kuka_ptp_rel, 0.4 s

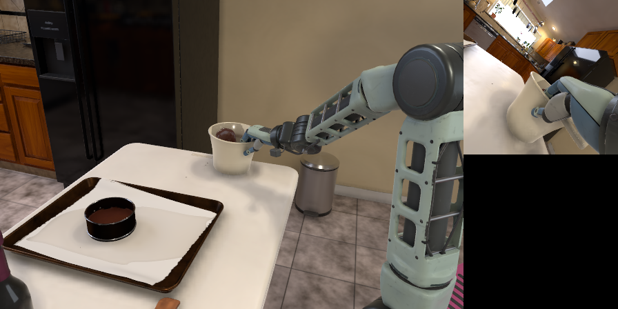R joints 83 2 -14 127 118 31 -132, 296 -644 90, 20 -50 -84, 31 -78 54, 0, tips 14 34 104, 17 47 106, 4 42 107, -10 41 101, -22 42 92. Camera 809 227 554, -43 -80 -43, -89 46 3

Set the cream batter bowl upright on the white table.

PTP_REL {A1 -0.03, A2 -0.18, A3 0.02, A4 -0.05, A5 -0.27, A6 -0.16, A7 0.31}
GRIP(9.8)
SET_thumb({thumb_x 0.7, thumb_y -14.0, thumb_z 2.5})
SET_index({index_x -0.1, index_y 12.3, index_z 1.7})
SET_middle({middle_x 0.0, middle_y 9.7, middle_z 0.3})
SET_ring({ring_x -0.1, ring_y 7.5, ring_z 0.4})
SET_little({little_x -1.7, little_y 12.2, little_z 0.0})
